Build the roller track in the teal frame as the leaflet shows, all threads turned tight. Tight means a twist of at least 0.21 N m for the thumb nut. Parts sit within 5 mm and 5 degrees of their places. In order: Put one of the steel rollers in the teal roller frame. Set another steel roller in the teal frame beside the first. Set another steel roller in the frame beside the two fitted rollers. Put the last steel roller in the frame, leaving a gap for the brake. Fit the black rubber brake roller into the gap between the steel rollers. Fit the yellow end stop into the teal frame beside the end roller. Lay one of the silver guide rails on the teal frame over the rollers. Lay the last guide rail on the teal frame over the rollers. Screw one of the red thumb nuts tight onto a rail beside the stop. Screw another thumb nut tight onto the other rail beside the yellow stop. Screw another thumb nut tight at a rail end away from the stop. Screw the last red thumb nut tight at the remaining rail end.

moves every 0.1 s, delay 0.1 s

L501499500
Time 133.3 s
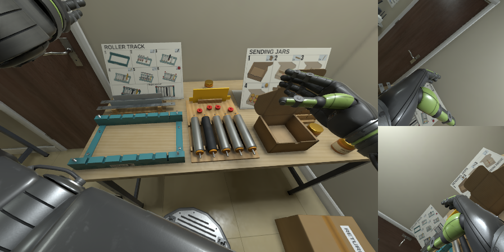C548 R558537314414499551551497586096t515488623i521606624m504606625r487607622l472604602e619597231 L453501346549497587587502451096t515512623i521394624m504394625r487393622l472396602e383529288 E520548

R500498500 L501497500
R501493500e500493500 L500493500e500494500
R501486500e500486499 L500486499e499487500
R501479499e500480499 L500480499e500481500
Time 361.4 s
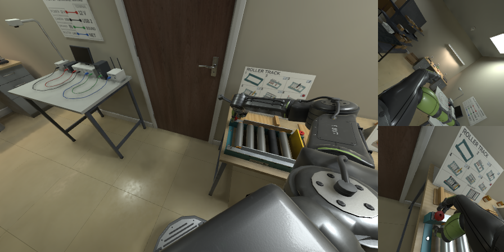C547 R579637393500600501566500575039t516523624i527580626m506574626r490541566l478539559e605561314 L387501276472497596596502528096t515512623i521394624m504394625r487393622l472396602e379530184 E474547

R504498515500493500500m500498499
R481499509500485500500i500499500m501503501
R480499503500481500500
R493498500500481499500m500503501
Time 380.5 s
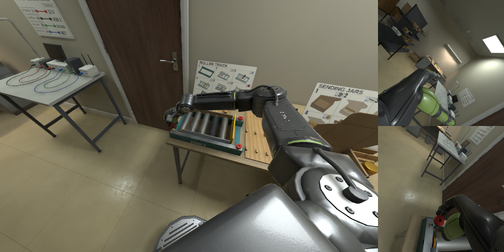C546 R480630377500600500423500564023t514527624i524564625m507565626r490543556l478542551e568562336 L386500276472497596596502528096t515512623i521394624m504394625r487393622l472396602e379529185 E474547

hold
R502500500
hold
R502499500
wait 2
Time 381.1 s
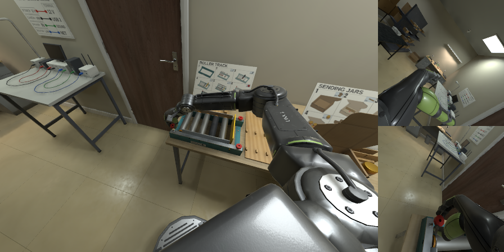C546 R481631377500600500423500564023t515527624i524564625m507565626r490543556l478542551e568562336 L386500276472497596596502528096t515512623i521394624m504394625r487393622l472396602e379529185 E474547

R502500496
R503501492
R504501491
R503501493
R502500495
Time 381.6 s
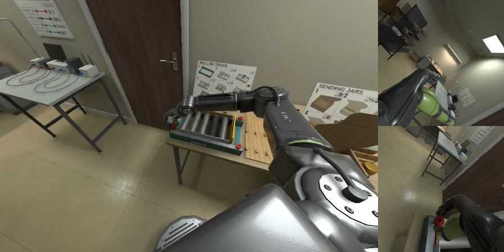C546 R482631375500600500423500564023t515527624i524564625m507565626r490543556l478542551e570563335 L386500276472497596596502528096t515512623i521394624m504394625r487393622l472396602e379529185 E474547

hold
R501499499
hold
hold
R500501499
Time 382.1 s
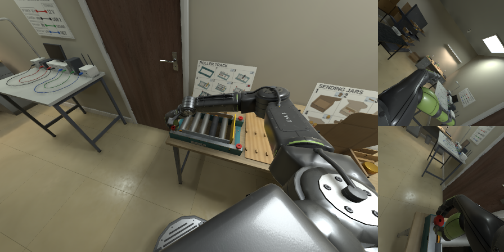C546 R482631374500600500423500564023t515527624i524564625m507565626r490543556l478542551e570563335 L386500276472497596596502528096t515512623i521394624m504394625r487393622l472396602e379529185 E474547

R500503499
R500503500
R501502501
R501502501
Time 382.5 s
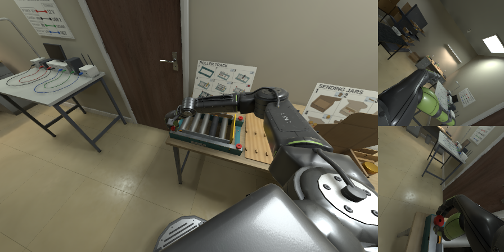C546 R482633374500600500423500564023t515527624i524564625m507565626r490543556l478542551e569563335 L386500276472497596596502528096t515512623i521394624m504394625r487393622l472396602e379529185 E474547

hold
R500501500t502512498
R500501501
R501501500
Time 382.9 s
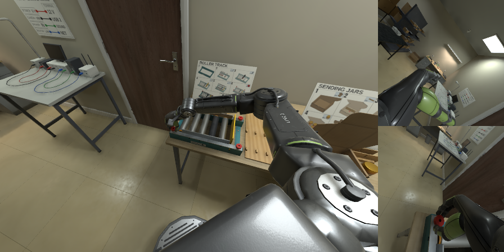C546 R481634375500600500423500564023t516526625i524564625m507564625r490543556l478542551e569564335 L386500276472497596596502528096t515512623i521394624m504394625r487393622l472396602e379529185 E474547

hold
R501501499
R501501498
Rt499512497
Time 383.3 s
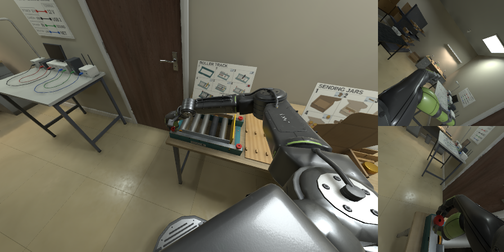C546 R482635375500600500423500564023t516526625i524564625m507564625r490543556l478542551e569564335 L386500276472497596596502528096t515512623i521394624m504394625r487393622l472396602e379529185 E474547

hold
Rt500513496m499491496
R501499499t500512497m499492497
R501499499500501500500t500513496
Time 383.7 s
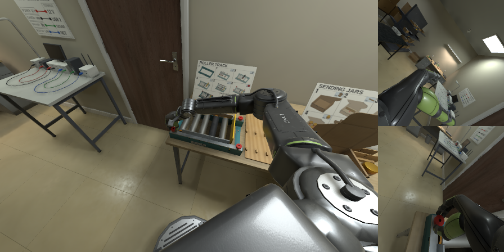C546 R482635374500600500423500564022t515527625i524564625m506564625r490543556l478542551e569564335 L386500276472497596596502528096t515512623i521394624m504394625r487393622l472396602e379529185 E474547

R501500499500507500500t500511497m500492497
R501500499500515501500
R501501499500519501500t500512497e494504501
R501501499500520500500t500514496i499495498m500491496
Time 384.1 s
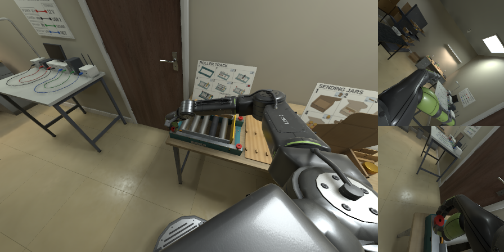C546 R482635375499600500436499577022t515527624i524564625m506564625r490543556l478542551e568566335 L386500276472497596596502528096t515512623i521394624m504394625r487393622l472396602e379529185 E474547

R501501498500520500500t500515496i499494498m500490496
R501501498500518500500t500516496i499493498
R500500498500511500500m500489496
hold
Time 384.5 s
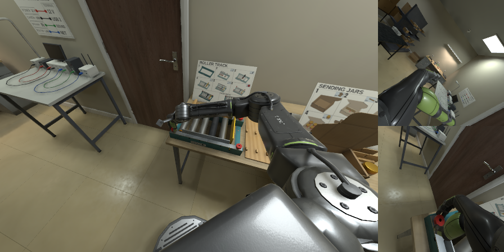C546 R482636375499600500456499590022t515528624i524564625m506565625r490543556l478542551e565568335 L386500276472497596596502528096t515512623i521394624m504394625r487393622l472396602e379529185 E474547

R500499498
hold
Rt501511498i499495499m500491497
Rt500504499i500498499m500497499
Rt500499500i500501500m500501500
Rt500497500i500503500m500503500
Rt500495500i500505500m500505500
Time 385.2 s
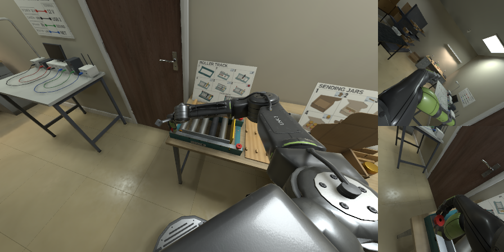C546 R482636374500600500457499590026t514526625i524566625m506567626r490543556l478542551e565568335 L386500276472497596596502528096t515512623i521394624m504394625r487393622l472396602e379529185 E474547

hold
hold
Rr500499502l500499501
R501499502t501500500r500497503l501497503
R498498509i499501500r500498506l500499504
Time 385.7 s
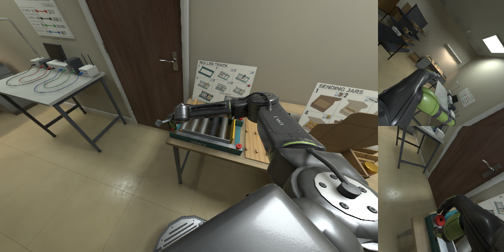C546 R482636374500600500456500590033t514522625i524570625m506571626r490542557l478541551e565568336 L386500276472497596596502528096t515512623i521394624m504394625r487393622l472396602e379529185 E474547

R494497514r500499504l501499506
R487497506t500501500r500500503l501499505
R483497495t500507499r500500502
R493498480t502511499r500500502e496498501
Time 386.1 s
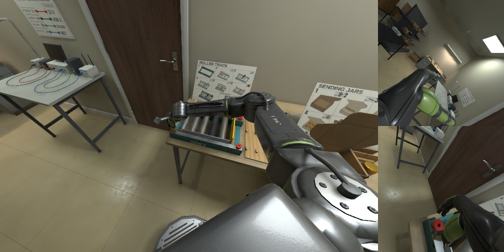C546 R478635377500600500456500590041t514515625i524571625m506571626r490540562l479539558e560568337 L386500276472497596596502528096t515512623i521394624m504394625r487393622l472396602e379529186 E474547

R509498471t501510498r500500502l500500501
R522498482t500502500r500500502
R526499500t500499500r500500502l500500501
R529501511499501499500m499494498
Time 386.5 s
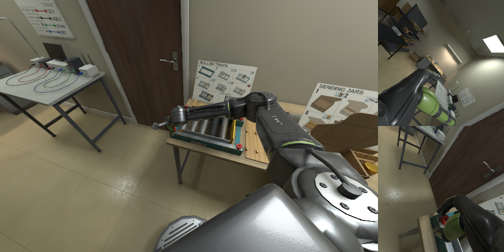C546 R481635369499600501456499590035t515525624i524571625m508579627r490540565l479539559e567567335 L386500276472497596596502528096t515512623i521394624m504394625r487393622l472396602e380529185 E474547

R528502515m498487497
R514502523i498494499m499485496
R496502528i498489499m500494498
R481499516m500501500e474499506
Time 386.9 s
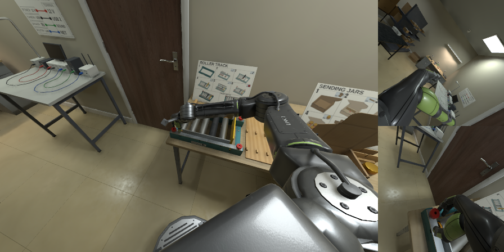C546 R487635378500600500457500590032t515523624i524572625m506568624r490540565l479539559e568567335 L387500276472497596596502528096t515512623i521394624m504394625r487393622l472396602e379529185 E474547

R476499498i500499500m500503501
R475499489501500500500i500501500
R476498483t507503501
R488498474t513508501
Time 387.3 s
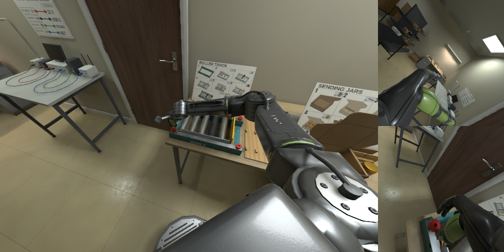C546 R478636378501600500457500590042t504513624i524570625m506570625r490540565l479539559e559568336 L386500276472497596596502528096t515512623i521394624m504394625r487393622l472396602e379529185 E474547

R506499470t512512500
R521500483t503504499e521497497 L501499499
R526499501t499500499
R530500511t497498500
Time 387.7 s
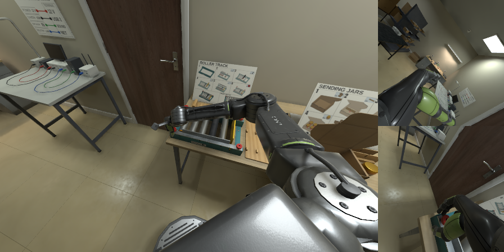C546 R481635369499600501456499590035t518525624i524570625m508578627r490540565l479539559e567567335 L386501276472497596596502528096t515512623i521394624m504394625r487393622l472396602e380529185 E474547

R528501514m498488498
R514502522m499486497
R496501528i497489499m500495499
R481499516m500501500
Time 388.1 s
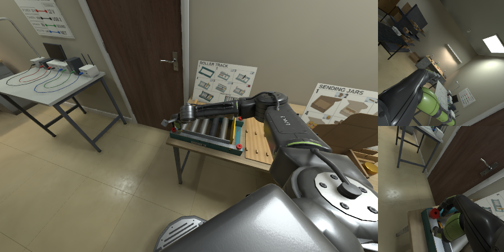C546 R487636377500600500457500590033t515522624i524572625m506568625r490540565l479539559e567567335 L387500276472497596596502528096t515512623i521394624m504394625r487393622l472396602e379529185 E474547

R476499499i500499500
R475499489e480501503
R476498483t507504500i501501500e481500503
R489498474t513509500e495500501
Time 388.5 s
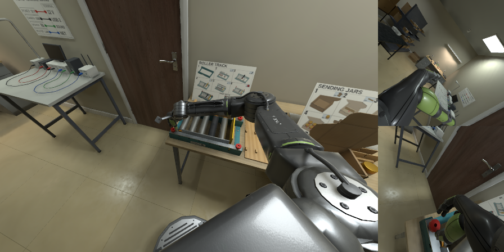C546 R478636378500600500457500590042t505513624i523570625m506570625r490540565l479539559e559567337 L386500276472497596596502528096t515512623i521394624m504394625r487393622l472396602e379529185 E474547

R507499470t510512499
R521499483t502503500
R525499501t499500500
R530501512t497498500
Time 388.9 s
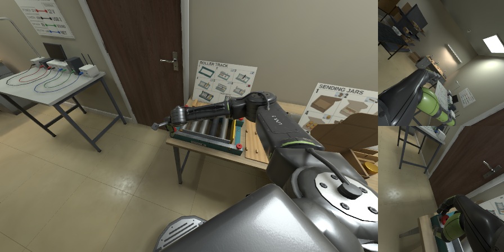C546 R481635369499600501456499590035t517524624i524570625m508578627r490540565l479539559e567567335 L386500276472497596596502528096t515512623i521394624m504394625r487393622l472396602e380529185 E474547

R529501515t498499500m498489498
R514502522m499487497
R496502527i497489499m500495499
R481499516m500501500e474499506
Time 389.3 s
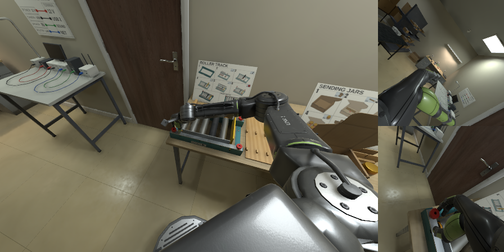C546 R487636378500600500457500590033t515523624i524572625m506569625r490540565l479539559e567567335 L387500276472497596596502528096t515512623i521394624m504394625r487393622l472396602e379529185 E474547

R476498499i499499500
R475499489i500501500
R476498483t507503501
R488498474t513509501
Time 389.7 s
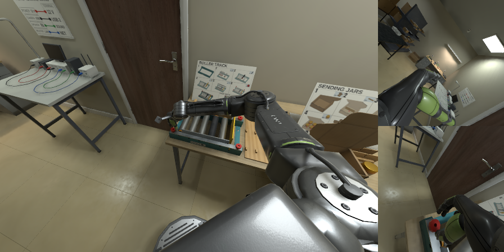C546 R478636378501600500457500590042t504513624i523570625m506571625r490540565l479539559e559567336 L386500276472497596596502528096t515512623i521394624m504394625r487393622l472396602e379529185 E474547

R506498470t511512500
R521499483t503504499e522497497
R526499501t499500500e521495497
R530501512e522496496
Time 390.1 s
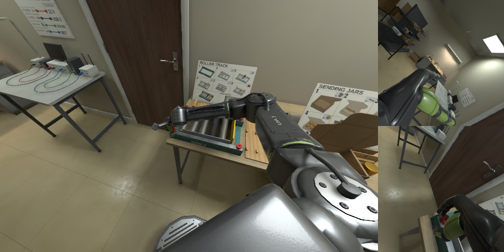C546 R481635369499600501456499590034t518525624i524570625m508578626r490540565l479539559e567567336 L386501276472497596596502528096t515512623i521394624m504394625r487393622l472396602e380529185 E474547

R529502515t498498500m498489498e519497496
R515502522t499499500m498487498e502497500
R496501527i497490499m499495499
R481499516i499495500m500500501
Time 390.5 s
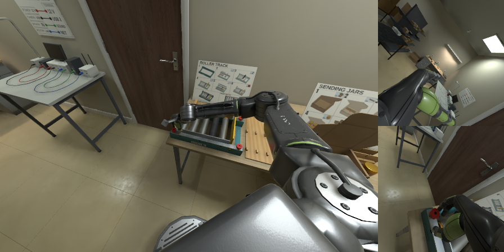C546 R487636377500600500457500590033t515523624i524572625m506569625r490540565l479539559e567566335 L387500276472497596596502528096t515512623i521394624m504394625r487393622l472396602e379529185 E474547

R476499499i500499500m501502500
R475499489i501501500
R476498483t507503500m500501500
R488498474t513509500i500501500
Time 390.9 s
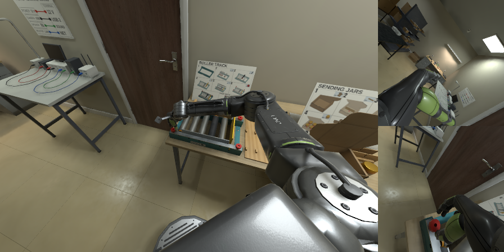C546 R478636378501600500457500590042t505513624i524570625m506570625r490540565l479539559e559568336 L386500276472497596596502528096t515512623i521394624m504394625r487393622l472396602e379529185 E474547

R507498471t510512499e511497499
R521499483t502504500e520495498
R525499501t499500500
R530501511t497498500
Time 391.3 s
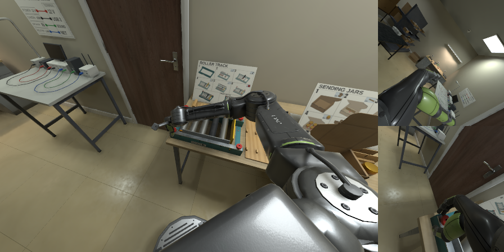C546 R481635369499600501456499590035t517525624i524571625m508578627r490540565l479539559e567566336 L386501276472497596596502528096t515512623i521394624m504394625r487393622l472396602e380529185 E474547

R529501515m498488497
R515502522t499499500m498486496
R496501526i498489499m500495498
R484499508m500501501
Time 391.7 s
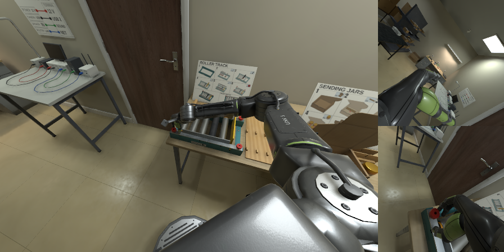C546 R487636377500600500457500590032t515523624i524572625m506568624r490540565l479539559e567566335 L387500276472497596596502528096t515512623i521394624m504394625r487393622l472396602e379529185 E474547

R485499486i500499500
R492499483i500501500m500502501
Rm500501500
hold
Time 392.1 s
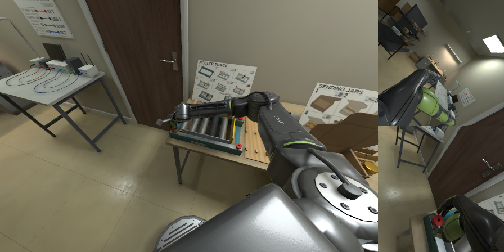C546 R482636375500600500457500590032t515523624i524570625m506570625r490540565l479539559e565567336 L386500276472497596596502528096t515512623i521394624m504394625r487393622l472396602e380529185 E474547

R501499499
R500499501
R496499507e492496502
R492499512
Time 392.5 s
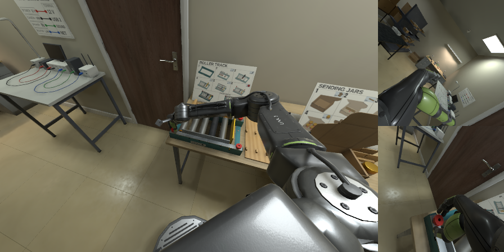C546 R482636375500600500457500590033t515523624i524570625m506570625r490540565l479539559e564567336 L386500276472497596596502528096t515512623i521394624m504394625r487393622l472396602e379529185 E474547

R486499506
R482499494t501507499
R493499479t502512499
R510499471t502509499
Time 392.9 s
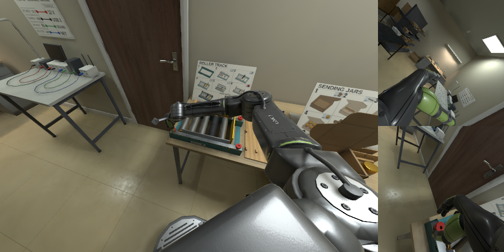C546 R476636376500600500457500590035t514520624i524571625m506570625r490540565l479539559e559567337 L386501276472497596596502528096t515512623i521394624m504394625r487393622l472396602e379529186 E474547

R522499483t500502500
R526498500t500499500
R529500511t500498501e520494497
R528501515m498487497
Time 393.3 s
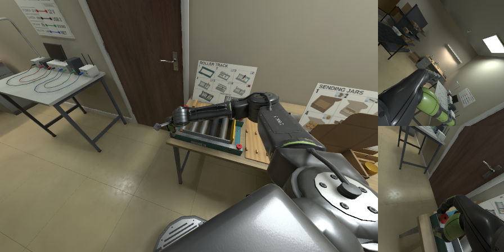C546 R483636371499600501456499590038t515524624i524573625m508582627r490540565l479539559e569567335 L387501276472497596596502528096t515512623i521394624m504394625r487393622l472396602e380529185 E474547

R515502523m499485497
R497501528i497489499m500494498
R481499516m500501501
R476499499i500499500m500503501
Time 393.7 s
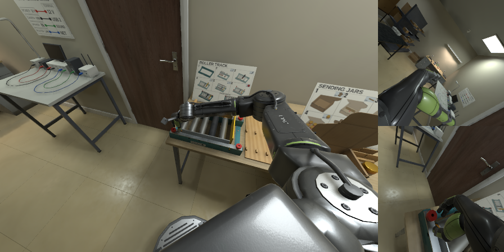C546 R485636380500600500457500590031t515523625i523570625m506568624r490540565l479539559e564566336 L387500276472497596596502528096t515512623i521394624m504394625r487393622l472396602e379529185 E474547

R475499489e479501503
R475499483t507503500i501502500e482501502
R488498474t513508500i500501500e496502500
R507499470t511512499e514500498
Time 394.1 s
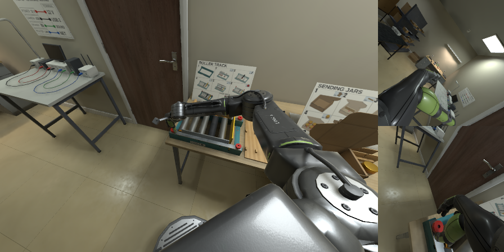C546 R476636375500600500456500590038t512518625i524570625m506570625r490540565l479539559e559567337 L386500276472497596596502528096t515512623i521394624m504394625r487393622l472396602e379529185 E474547

R521499483t502504499
R525499501t499500500
R529500512t497498500
R529501515m498488497
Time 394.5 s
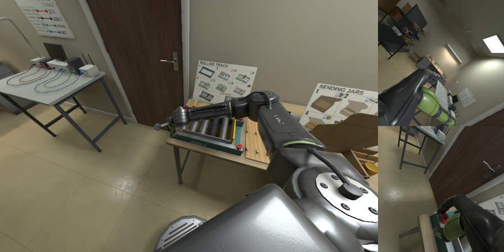C546 R483636371499600501456499590038t517524624i524572625m508581627r490540565l479539559e569566335 L387501276472497596596502528096t515512623i521394624m504394625r487393622l472396602e380529185 E474547

R515502522m498486496
R496501527i498489499m499495498
R480499516i499495500m500501501
R476499499i500499500e478500504
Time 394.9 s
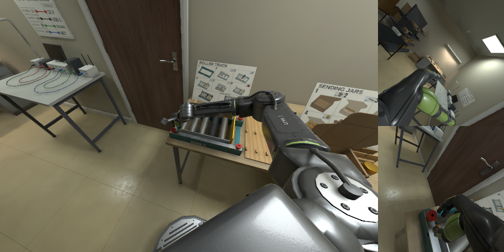C546 R485636380500600500457500590031t515523624i524570625m506568624r490540565l479539559e564567336 L387500276472497596596502528096t515512623i521394624m504394625r487393622l472396602e379529185 E474547

R475499489i500501500e480500503
R476498483t507503501m500501500e482502502
R488498474t513509501e496502500
R507498470t511512500e513501498
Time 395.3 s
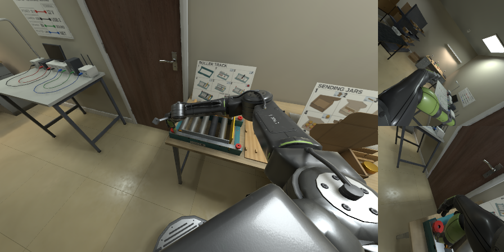C546 R476636375500600500456500590038t512518625i523570625m506570625r490540565l479539559e559567337 L386500276472497596596502528096t515512623i521394624m504394625r487393622l472396602e379529185 E474547

R521500483t502504500e522499497
R525499501t499500500
R529501511t497498500
R530501515m498489498
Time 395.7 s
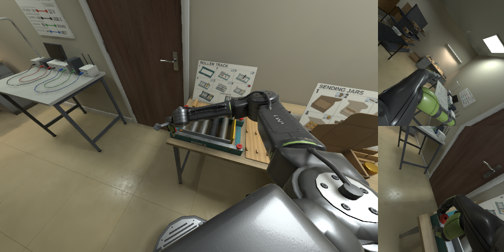C546 R483636371499600501456499590037t516524625i524571625m508581627r490540565l479539559e569566335 L387501276472497596596502528096t515512623i521394624m504394625r487393622l472396602e380529185 E474547

R517502525m498485497
R502502530500501499500i497492499m499487497
R487499509500493500500i498494500m500498500
R485498486500485500500i500499500m500503501e495495502
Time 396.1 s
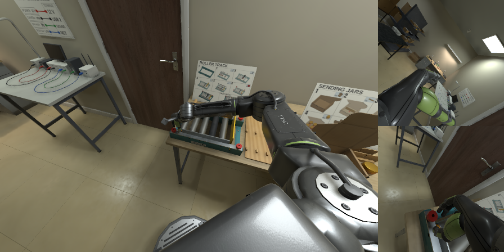C546 R485637380499600500455500589031t515523624i524571625m506567624r490540565l479539559e566566335 L387500276472497596596502528096t515512623i521394624m504394625r487393622l472396602e379529185 E474547

R491498483500481500500
R499498493500481500500
R502498500500481500500i500501500m500501500
R502499502500482500500
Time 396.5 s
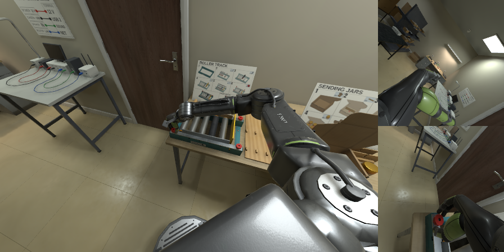C546 R482636375500600500432500573033t515523625i524570625m506570625r490540565l479539559e568563336 L386500276472497596596502528096t515512623i521394624m504394625r487393622l472396602e380529186 E474547

R502499501500489501500
hold
hold
hold
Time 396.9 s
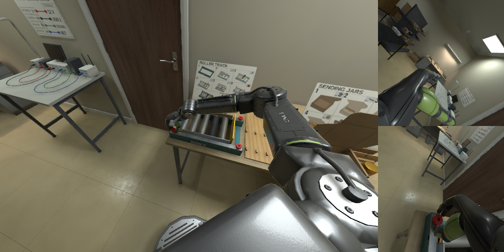C546 R482636375499600500423500564033t515523625i524571625m506571625r490540565l479539559e569563335 L386500276472497596596502528096t515512623i521394624m504394625r487393622l472396602e379529185 E474547

hold
Rt500506500i500495500m500495500
R500500498
Ri500495500m500495500
Rt500500499i500499500m500495500
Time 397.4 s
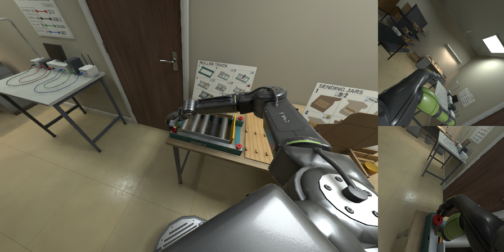C546 R482636375499600500423500564025t515527625i524567626m506567625r490540565l479539559e569563335 L386500276472497596596502528096t515512623i521394624m504394625r487393622l472396602e379529185 E474547

Rt501506498i500497499m500498499
Rt502517495i499492498m500493497r500501498l500501498
Rt503527491i498487496m500489495r500500497l501500497
Rt503528490i498486496m499488495l501500497
Rr500500497l501500497
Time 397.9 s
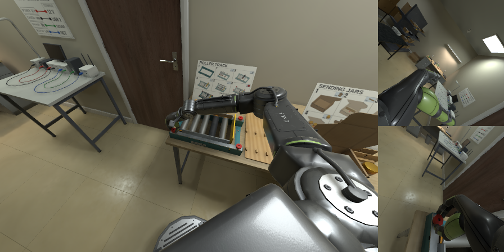C546 R482636375499600500423500564021t514529624i523566625m506565625r490540563l479539557e569563335 L386500276472497596596502528096t515512623i521394624m504394625r487393622l472396602e379529185 E474547

Rm499487495r500500497
Rl500500498
Rr500500497l500500498
R501498499500501499500
R501498499500507499500r500501497l500501498
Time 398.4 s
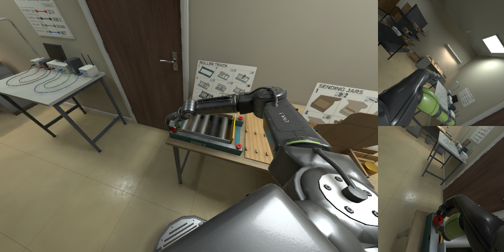C546 R482636375499600500423500564021t514529624i524566625m505565625r491540559l479539554e568563335 L386500276472497596596502528096t515512623i521394624m504394625r487393622l472396602e379529185 E474547

R501499499500514500500
R501499499500518500500
R501498499500519500500t507526490m500487494r499501499l500501499
R501498499500519500500e493503501
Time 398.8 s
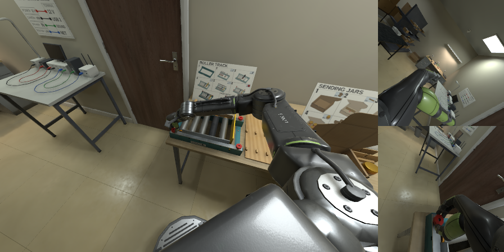C546 R482636375500600500438500578021t510530623i524565625m506566625r491541557l479540552e567565335 L386500276472497596596502528096t515512623i521394624m504394625r487393622l472396602e379529185 E474547

R501498499501519500500
R501498500500520500500t510526491m499485494r500502499l500501499
R501498500500518500500
R502498500500512500500t512526491
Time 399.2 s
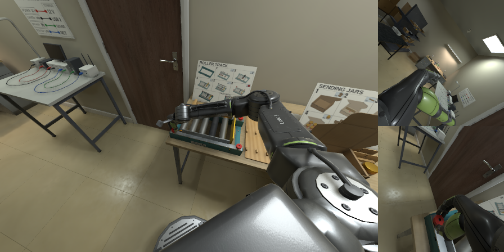C546 R482636375500600500462500592021t509530623i524564625m506566625r490542556l478542551e564567336 L386500276472497596596502528096t515512623i521394624m504394625r487393622l472396602e380529185 E474547

R502498499
Rt514527490m499485493
hold
hold
